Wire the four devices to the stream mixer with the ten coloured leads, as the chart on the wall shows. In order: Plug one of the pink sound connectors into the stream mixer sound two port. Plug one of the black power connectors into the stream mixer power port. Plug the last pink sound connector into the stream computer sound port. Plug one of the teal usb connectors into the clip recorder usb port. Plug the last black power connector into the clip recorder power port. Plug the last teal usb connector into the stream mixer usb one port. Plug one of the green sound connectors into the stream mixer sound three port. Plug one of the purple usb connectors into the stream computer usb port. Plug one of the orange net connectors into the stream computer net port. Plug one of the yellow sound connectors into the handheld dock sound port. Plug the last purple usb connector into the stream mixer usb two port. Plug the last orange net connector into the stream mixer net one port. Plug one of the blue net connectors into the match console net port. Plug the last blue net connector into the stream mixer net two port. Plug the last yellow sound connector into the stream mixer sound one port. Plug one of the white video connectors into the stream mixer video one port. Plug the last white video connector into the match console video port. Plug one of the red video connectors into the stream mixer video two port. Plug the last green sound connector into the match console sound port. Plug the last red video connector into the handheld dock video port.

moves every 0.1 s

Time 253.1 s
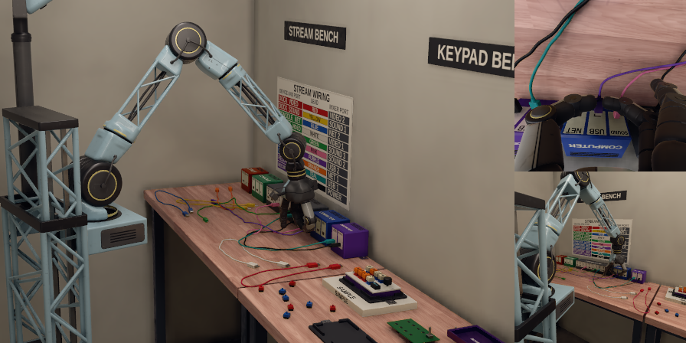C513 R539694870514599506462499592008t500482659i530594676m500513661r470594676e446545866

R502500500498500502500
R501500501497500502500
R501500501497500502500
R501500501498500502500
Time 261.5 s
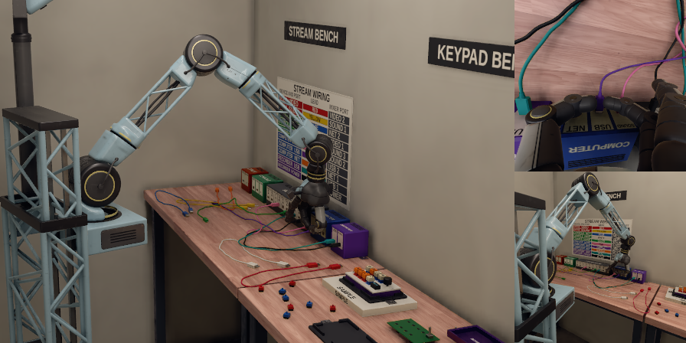C513 R544695871492598516459482589009t500483658i530596676m500515661r470588679e459554862

Rt500498500
R500500500500500500500t500497500i500503498m500504500r500505498
R499501500500500499500t500499500m500503500r500505498
R498501500499500498500r500506498
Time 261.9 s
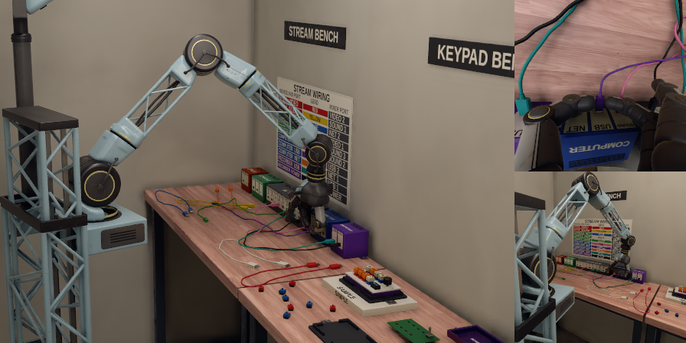C513 R544695871492598517459481589015t500480658i530596675m500518662r470589678e459553861

R498501500499501497500r500506498
R498500500499501497500i500501500r500503499
R498501500499501497500r500501500
R498501500499500497500r500499500
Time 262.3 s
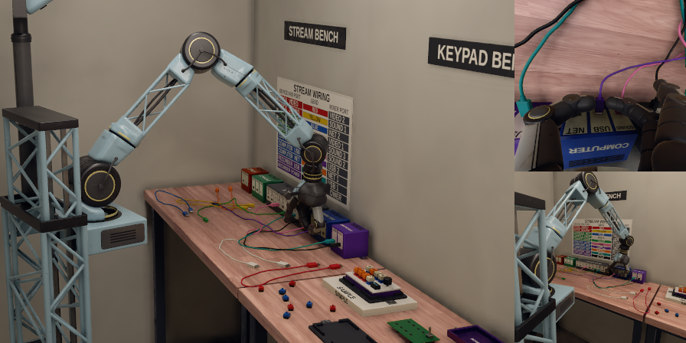C513 R543695871496599516460484590015t500480658i530598674m500519662r470595676e457552862

R498501500499500496500i500512493m500500499r500514492
R498500499i500519488m500499499r500517491
R497500500499501497500i500519488m500499499r500517490
R498500500499501497500i500515490m500499499r500515490
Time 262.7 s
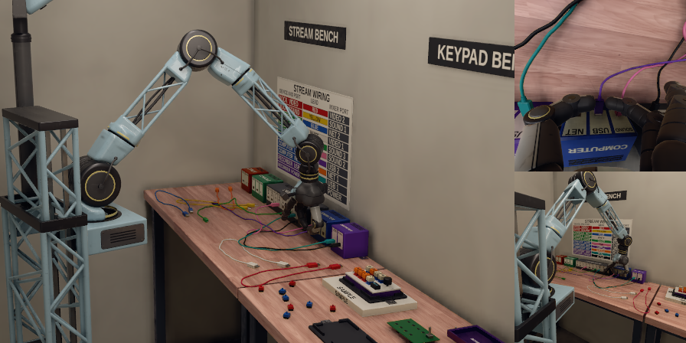C513 R543695871501599514459487590015t500481658i530615665m500518661r470610668e455550862

R497501500499501496500i500509493r500514490
hold
R498501500499500497500i500503497r500506495
R498501500499501497500
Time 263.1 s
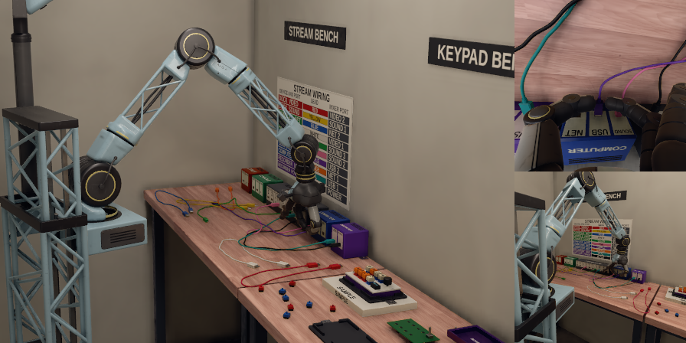C513 R542696871505599513460490591014t500481658i530621660m500518660r470623658e452549863

R497500500499501496500
R498500500500501496500i500504496
R498501500499501497500
R498501499499501497500i500504496
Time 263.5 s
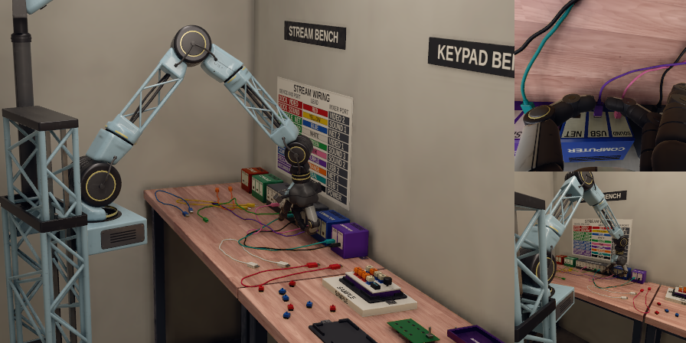C513 R541696871511599512461493592014t500480658i530622660m500518660r470624657e450547863

R498501500499500497500
R498500500500500497500i500505496
hold
Ri500503497
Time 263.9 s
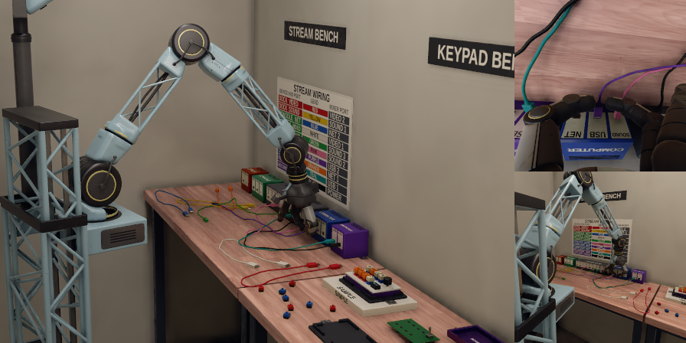C513 R540696871514598511461495592014t500480658i530624657m500518660r470624657e449546863

hold
Rt500503500m500496500
Rt500505500m500495500
Rm500495500
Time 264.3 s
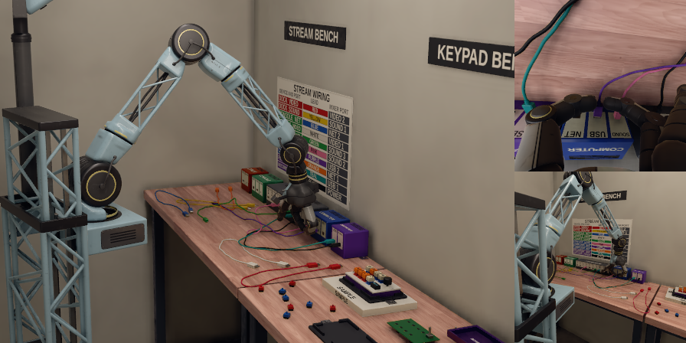C513 R540696871514598511461495592008t500483658i530625656m500514660r470624657e449546863

Rt500504500m500495500
Rt500503500m500495500
Rt500503500m500495500
Rt500504500m500496500
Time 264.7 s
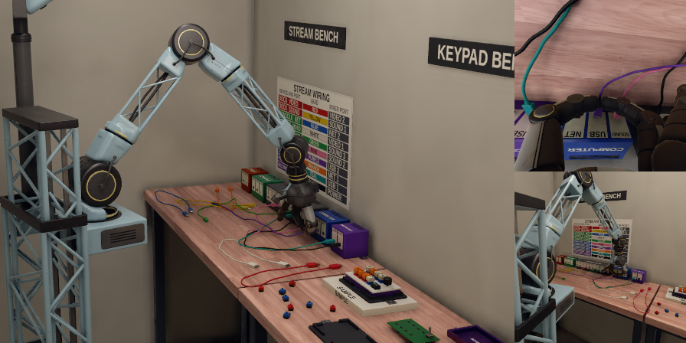C513 R540696871514598511461495592000t500487658i530625656m500509660r470624657e449546863

Rt500504500
Rt500500499i500499501m500498499
R502500501t500501499i500496504m500496498r500497503
R504500502i500494505r500495504
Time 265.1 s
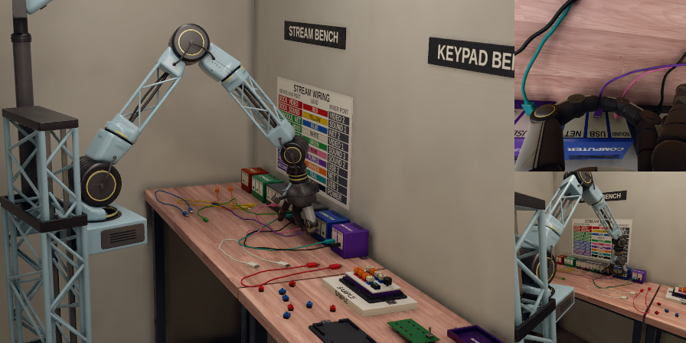C513 R541696871514598511461495592000t500488658i530623658m500508660r470623658e449546863

R505500503
R505500503
R506499504i500496503r500496503
R508499505
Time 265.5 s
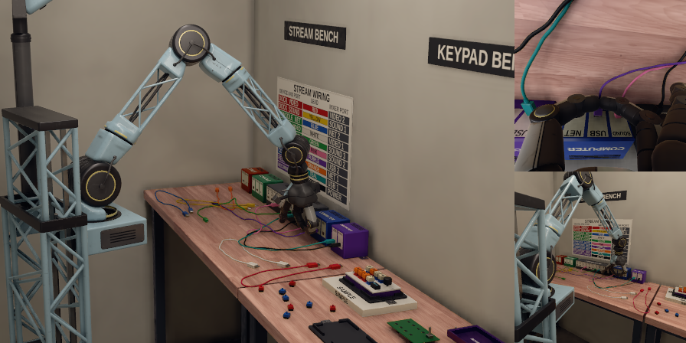C513 R542696871514598511461495592000t500487658i530618663m500507660r470618663e449546863

R509499505
R507500504
hold
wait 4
R504501503t500501500m500499499
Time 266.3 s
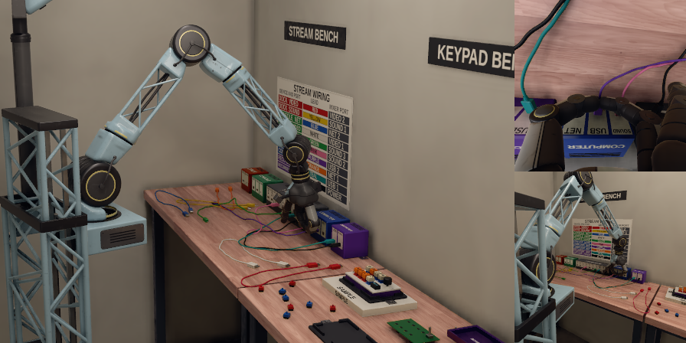C513 R542696871514598511461495592000t500488657i530616664m500507660r470616664e450547863

R502501502t500498500i500504497m500503499r500504497
R500501501t500495501i500507494m500507500r500507494
R498500500t500495501i500508493m500508500r500508493
R497499498t500495501
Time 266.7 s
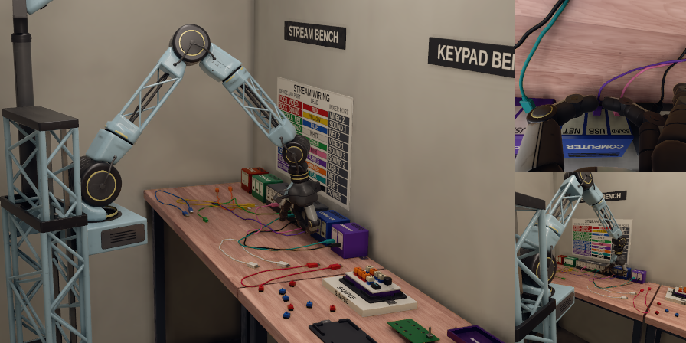C513 R542696872514598511461495592007t500484658i530623658m500514660r470623658e449546863

R496496497
R497489499499500501500
R498483503498500502500m500501500e489496510
R497485509495500506500t500496500m500504500
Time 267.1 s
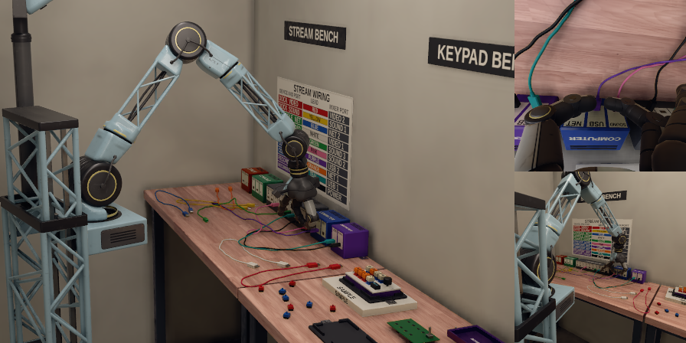C513 R541691872512599510461496592011t500482658i530624657m500516660r470625657e446545864

R493491516493500508500t500494500m500506500
R488496529492497509500
R481496541493494507500
R476498549495490505500
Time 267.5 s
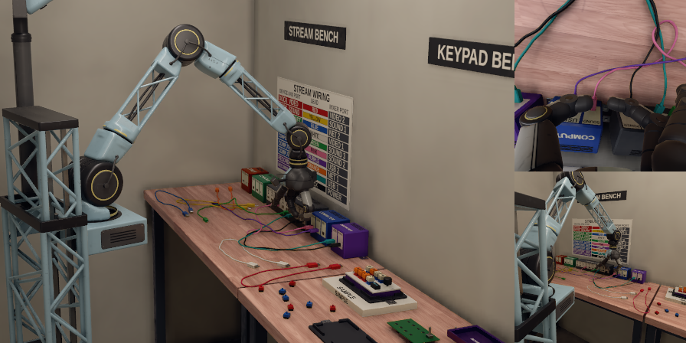C513 R535689885501600500456500590022t500476658i530624657m500522660r470625657e444547874

R474499552498489502500e484501521
R474500552500488501500e483500519
R474500553500488500500
R474500553500488500500
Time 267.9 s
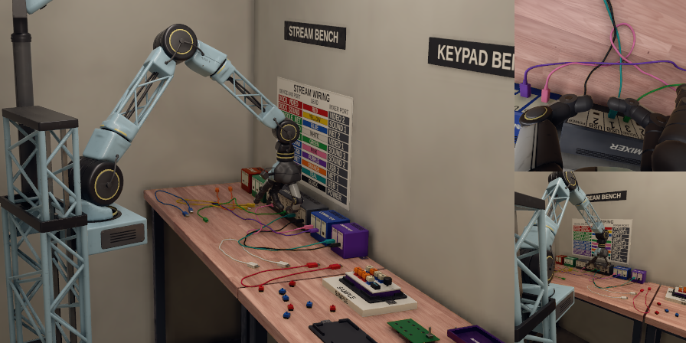C513 R524689906500600499441501581022t500476658i530624657m500522660r470625657e437547882

R475500553500488500500
R474500553501488500500e486502516
R474500552501488500500e486504517
R474500552500488500500e487504516
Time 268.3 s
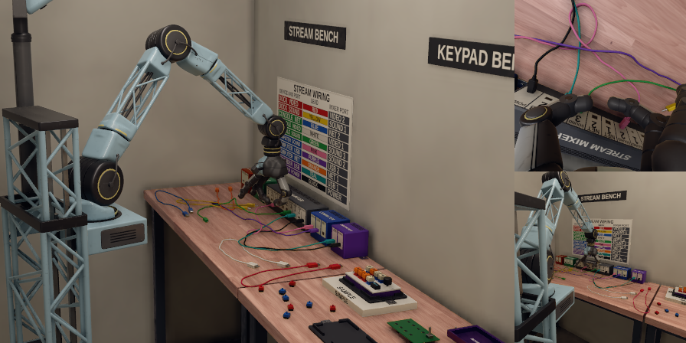C513 R514689928501600499428501569022t500476658i530624657m500522660r470625657e431548889

R475499552500488500500e489506516
R475500552501488500500e489506517
R474500552501488500500e490508518
R474500552500488500500e491509518
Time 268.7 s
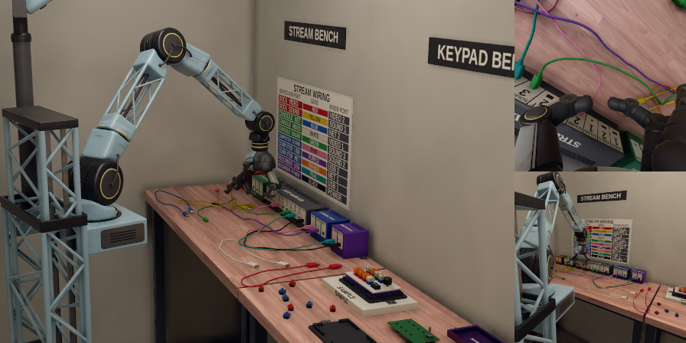C513 R504689950501600499417501556022t500476658i530624657m500522660r470625657e426551896

R474500552500488500500e491510518
R474500552501488500500e491512519
R474500552501488500500e492513519
R474500552500488500500e493514519
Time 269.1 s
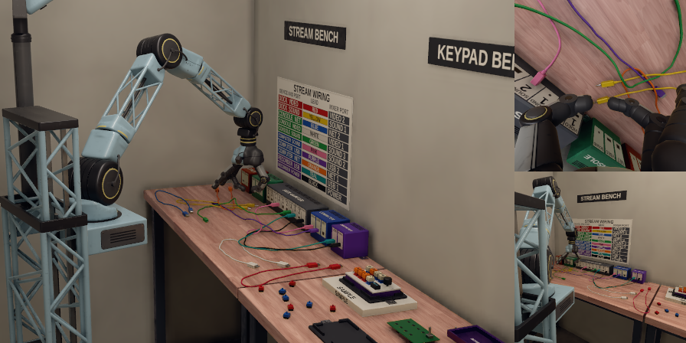C513 R493689972501600499409501541022t500476658i530624657m500522660r470625657e422556904

R475500552500488500500e493515520
R475500552501488501500e493517521
R475500552501488500500
R474500552501488500500
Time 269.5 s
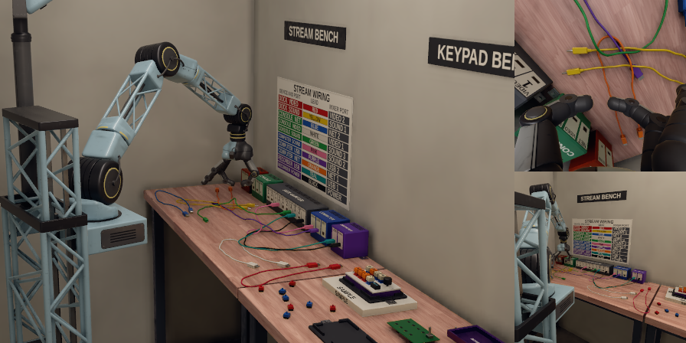C513 R483689993501600499403501524022t500476658i530624657m500522660r470625657e419563913

R473499552501488500500
R475500552501488500500
R475500552500488500500e494529524
R475502552500488500500e493533525
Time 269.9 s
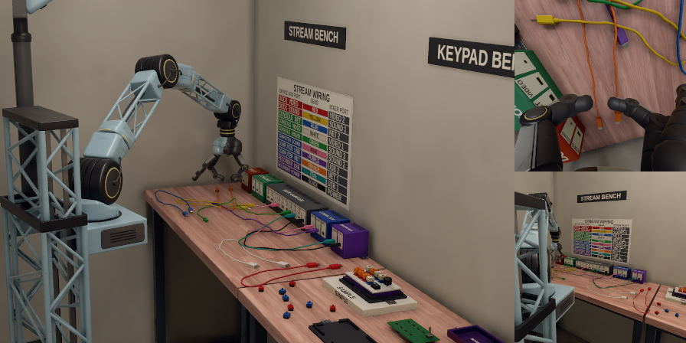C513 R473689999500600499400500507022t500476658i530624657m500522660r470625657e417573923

R474505550501489500500e494535525
R479513543501492500500
R483519535501495500500
R489520523
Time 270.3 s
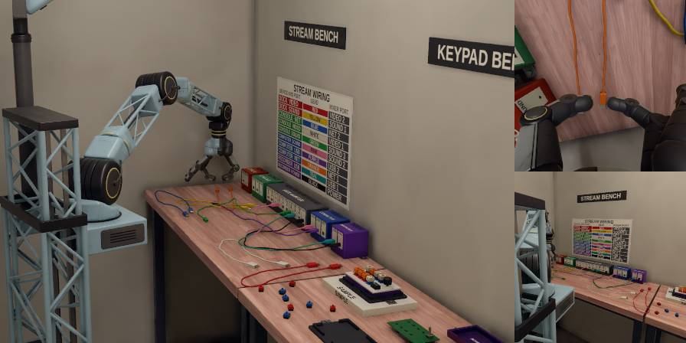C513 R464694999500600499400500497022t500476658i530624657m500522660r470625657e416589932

R494515513501499500500
R498508505
hold
hold
